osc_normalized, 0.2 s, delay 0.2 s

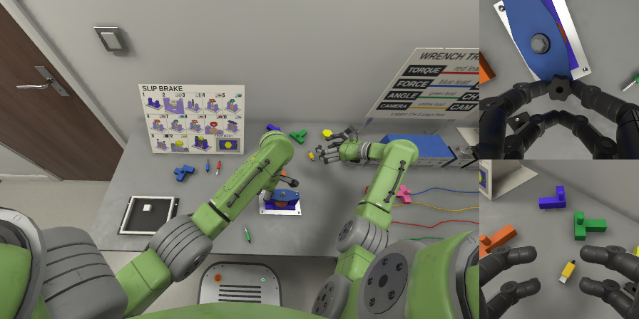R 588 -315 119, 55 55 -62, 70 -71 0, 39, tips 19 -28 130, 18 27 130, -18 28 130, -18 -27 131. L 399 -81 100, -1 -1 -100, -90 43 0, 20, tips 19 18 146, 18 -18 146, -18 -5 145, -18 5 145. Base. Head 2 57. Camera 103 1 752, 55 2 -84, 4 -100 0

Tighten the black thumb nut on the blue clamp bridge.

[0.000, 0.000, 0.000, 0.000, 0.000, 0.000, 0.37, 0.000, 0.000, 0.000, 0.000, 0.000, 0.000, 0.000, 0.000, 0.000, 0.000, 0.000, 0.000, 0.000, 0.000, 0.000, 0.002, 0.000, -0.014, 0.92, 0.000, 0.000, 0.000, 0.000, 0.000, 0.000, 0.000, 0.000, 0.000, 0.000, 0.000, 0.000, 0.000, 0.000, 0.000, 0.000, 0.000]
